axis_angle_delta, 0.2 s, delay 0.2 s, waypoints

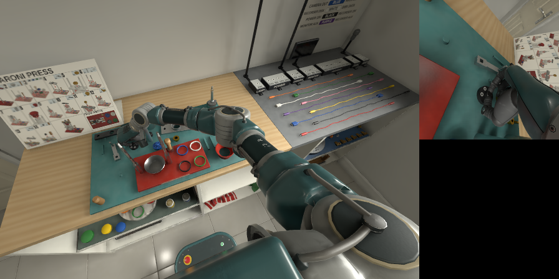R 614 152 19, 17 2 -99, 16 99 5, 2, tips 18 34 106, 18 57 108, 7 44 66, -10 40 59, -21 39 53. Base. Camera 121 -27 639, 53 -20 -83, -36 -93 0

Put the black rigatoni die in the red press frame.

position: 0.0 -0.2 4.2; rotation: -0.38 0.74 0.55 0.9; gripper: 0.0; thumb: 0.1 0.5 -0.3; index: 0.1 -0.7 -0.3; middle: 0.0 0.1 -0.3; ring: 0.0 0.1 -0.2; little: 0.0 0.1 -0.1
base: 0.0 0.0 0.0
